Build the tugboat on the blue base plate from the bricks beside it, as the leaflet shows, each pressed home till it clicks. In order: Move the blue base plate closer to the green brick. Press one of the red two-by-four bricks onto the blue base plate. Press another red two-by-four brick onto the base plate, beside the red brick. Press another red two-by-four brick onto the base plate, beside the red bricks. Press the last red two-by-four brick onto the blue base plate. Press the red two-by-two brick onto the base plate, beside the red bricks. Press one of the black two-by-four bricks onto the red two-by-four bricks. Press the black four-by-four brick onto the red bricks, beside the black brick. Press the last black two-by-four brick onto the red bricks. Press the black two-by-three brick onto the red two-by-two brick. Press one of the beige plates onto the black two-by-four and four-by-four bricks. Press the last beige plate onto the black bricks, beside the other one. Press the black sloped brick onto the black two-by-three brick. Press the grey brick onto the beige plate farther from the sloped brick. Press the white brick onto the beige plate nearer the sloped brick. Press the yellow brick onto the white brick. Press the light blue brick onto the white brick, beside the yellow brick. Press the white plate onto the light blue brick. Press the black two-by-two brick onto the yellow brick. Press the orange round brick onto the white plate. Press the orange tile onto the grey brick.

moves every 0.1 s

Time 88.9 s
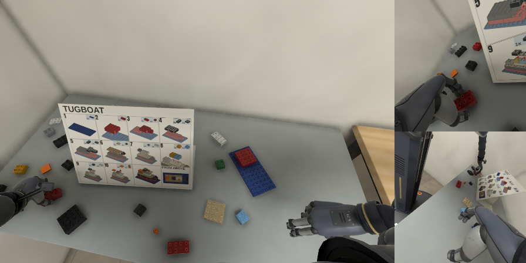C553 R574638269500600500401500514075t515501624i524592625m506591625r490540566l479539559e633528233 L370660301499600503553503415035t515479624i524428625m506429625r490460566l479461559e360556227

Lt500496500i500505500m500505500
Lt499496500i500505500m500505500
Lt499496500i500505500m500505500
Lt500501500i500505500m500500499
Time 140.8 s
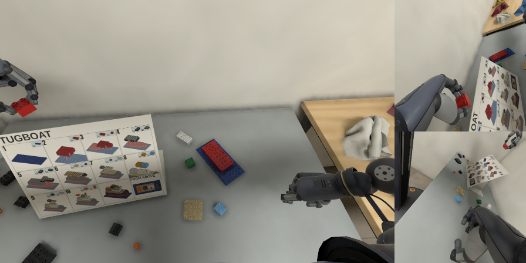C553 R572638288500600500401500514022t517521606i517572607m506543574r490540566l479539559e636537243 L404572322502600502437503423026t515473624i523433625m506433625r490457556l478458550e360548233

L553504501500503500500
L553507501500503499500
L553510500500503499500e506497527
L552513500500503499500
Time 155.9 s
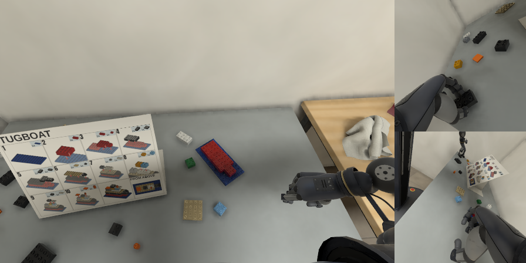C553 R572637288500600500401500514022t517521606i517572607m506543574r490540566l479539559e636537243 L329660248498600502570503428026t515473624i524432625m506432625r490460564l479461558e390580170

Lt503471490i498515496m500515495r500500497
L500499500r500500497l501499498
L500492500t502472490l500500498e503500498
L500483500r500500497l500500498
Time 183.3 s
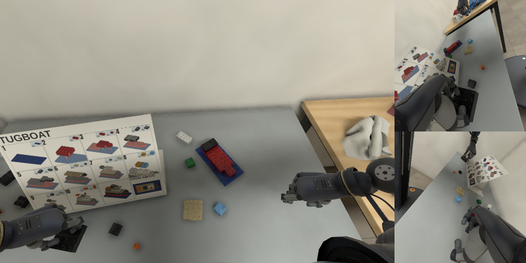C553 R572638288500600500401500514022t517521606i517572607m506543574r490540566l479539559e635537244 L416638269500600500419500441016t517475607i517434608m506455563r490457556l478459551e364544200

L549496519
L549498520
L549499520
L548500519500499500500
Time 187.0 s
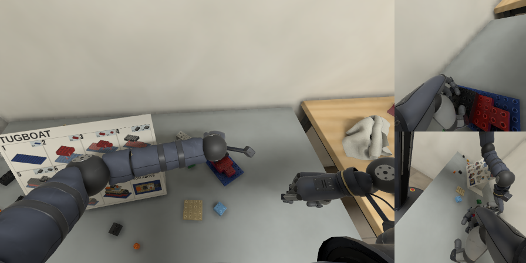C553 R572637288500600500401500514022t517521606i517572607m506543574r490540566l479539559e635537244 L518654341500600502483502401015t516475607i518433609m506455563r489457555l478458550e436599292

Lt500494496
L500501501t500492496i501510495
L501501501t501491496i502512495
L502501501t500490495i502513494
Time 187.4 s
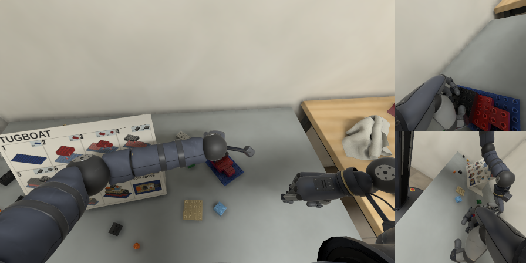C553 R572637288500600500401500514022t517521606i517572607m506543574r490540566l479539559e635537244 L518654341500600502483502401015t516475607i517433609m506455563r489457555l478458550e436599292

L501501500t501489495
L499501499
L497501498
L497502498
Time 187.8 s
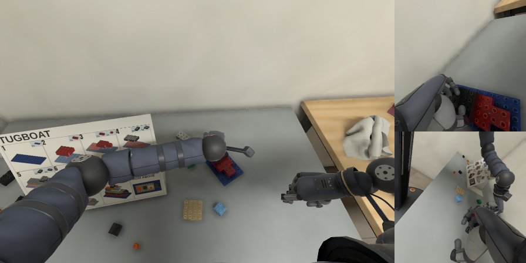C553 R572637288500600500401500514022t517521606i517572607m506543574r490540566l479539559e635537244 L517654341500600502483502401015t516475607i517433609m506455563r489457555l478458550e435599292

L499501500
L501502501
L501507501
L500512501
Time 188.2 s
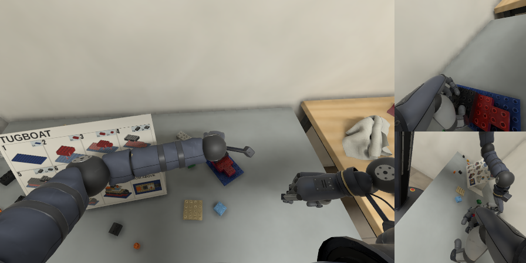C553 R572637288500600501401500514022t517521606i517572607m506543574r490540566l479539559e636537244 L518654341500600502483502401016t516475607i517433608m506455563r489457555l478458550e436600293

L500517501499500501500
L500523501498500501500
L499527501
L499529501498500501500e503506496
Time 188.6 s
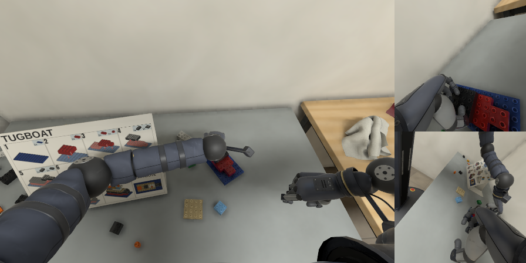C552 R572637288501600501401500514022t517521606i517572607m506543574r490540566l479539559e636537246 L519655343501600501483502401016t516475606i517433607m506455563r489457555l478458550e437601294

L499529501
hold
hold
hold
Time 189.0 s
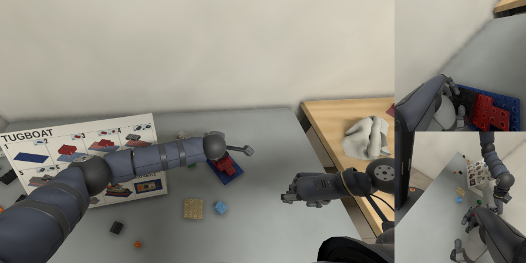C552 R572637288501600501401500514022t517521606i517572607m506543574r490540566l479539559e636537246 L519655343501600500483501401016t516475606i517433607m506455563r489457555l478458550e437600294

L499529500498500502500
L499529501497500502500
hold
hold
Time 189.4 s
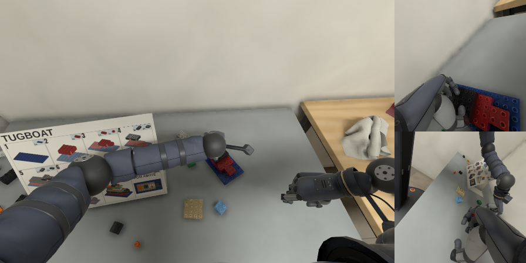C552 R572637288501600501401500514022t517521606i517572607m506543574r490540566l479539559e636537246 L519656343501600499483499401016t516475605i517433607m506455563r489457555l478458550e438600295

L499513500500500502500t501491498i502510497
L499501499502500502500t500497499i500503499
L500498500503500501500t500501500i500500499
Lt500503499i500498499
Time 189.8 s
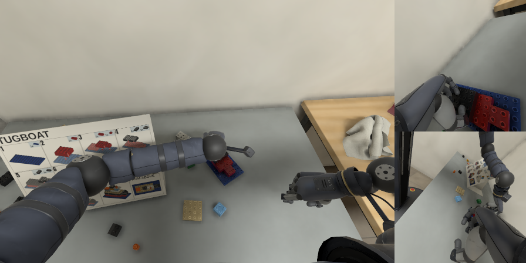C553 R571637287500600500401500514022t517521606i517572607m506543574r490540566l479539559e635537243 L517654341499600501483501401016t517475606i517432607m506455563r489457555l478458550e436599291

Lt500505500i500497499
L499498499t499503500i499496500m500500501r500500501
L500492500t500502500i500496500m500501505r500501502l500501501
L500484501i499497501m500500506r500502506l501502505
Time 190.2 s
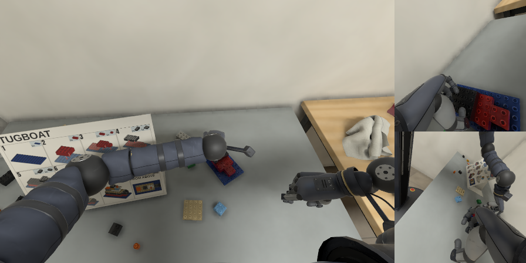C553 R572637287500600500401500514022t517521606i517572607m506543574r490540566l479539559e635537243 L518652341500600502483502401022t516479606i517428607m506456566r490457557l478459551e435599292

L496475500500499500500t501500501m500500506r501504505l501501504e493489507
L490467498t500500501m500500506r500502506l501501506e488486508
L483461497499498500500m500501505r500500504e483485507
L478458497499498500500r500499503l501501504e479483506
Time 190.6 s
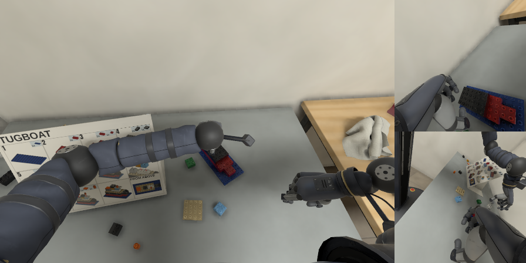C553 R572637288500600500401500514022t517521606i517572607m506543574r490540566l479539559e635537244 L512637340500600502485502401022t516479607i516427608m506457573r490460564l478461557e431594295

L474456497500498500500m500500502r500500502l500500502e476482506
L472456496499498500500r500500502
L472456496499498500500l500500501
L472455496499498501500
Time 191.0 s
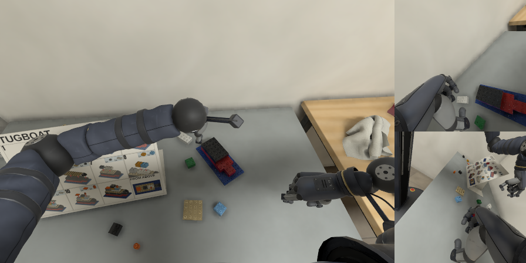C553 R572637288500600500401500514022t517521606i517572607m506543574r490540566l479539559e635537243 L500617338500600502488502401023t516479607i516427608m506456574r490460566l478461559e420586297

L471456496499498501500
L471456496499498500500e478478501
L471457496500497500500e479476501
L470457496500497500500
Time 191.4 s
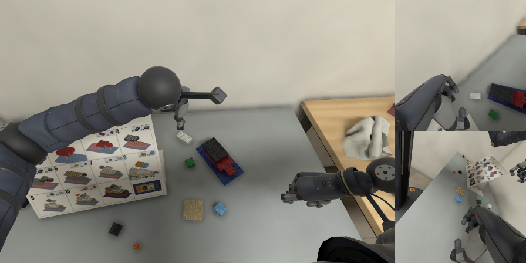C553 R572637288500600500401500514022t517521606i517572607m506543574r490540566l479539559e635537244 L487597337500600502492502400023t516479607i516427608m506456574r490460566l478461560e411577298

L467459495499498500500
L465461495499498501500e471468494
L463464495499497501500e465459490
L460466495499497500500e464464484
